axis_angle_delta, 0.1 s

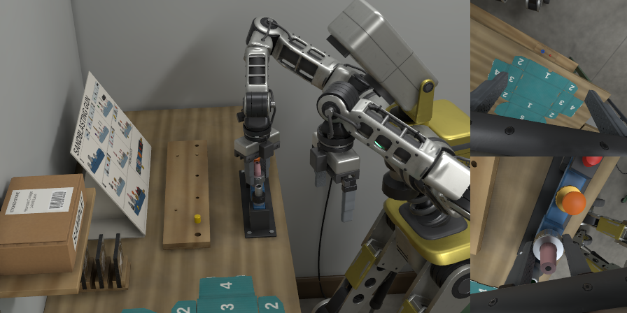R 344 -180 114, 0 -1 -100, -94 -35 0, 39. L 350 270 355, 0 0 -100, 0 100 0, 110. Camera 891 1368 1244, -25 -80 -55, -95 32 -3

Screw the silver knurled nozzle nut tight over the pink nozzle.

right position: 0.0 -0.2 0.0; rotation: -0.22 -0.11 -0.97 1.2; gripper: 2.7
left position: 0.0 0.0 0.0
